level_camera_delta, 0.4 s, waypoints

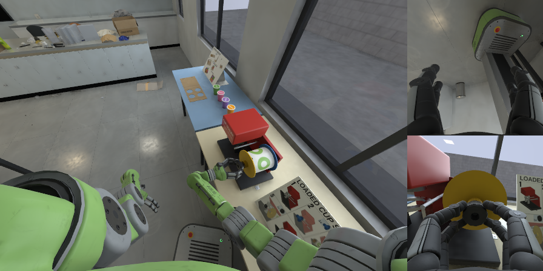R 198 701 337, 95 0 31, 31 -14 -94, 27, tips 19 -22 146, 18 22 146, -18 22 146, -18 -23 146. L -367 965 161, 22 82 -53, 98 -18 12, 126, tips 18 74 147, 18 -74 147, -18 -74 147, -18 74 147. Base. Camera 1651, 0 78 62, 100 0 0

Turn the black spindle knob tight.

R499499501606500534485t500512496i500483494m500482493r500520493 L500500500500500500500
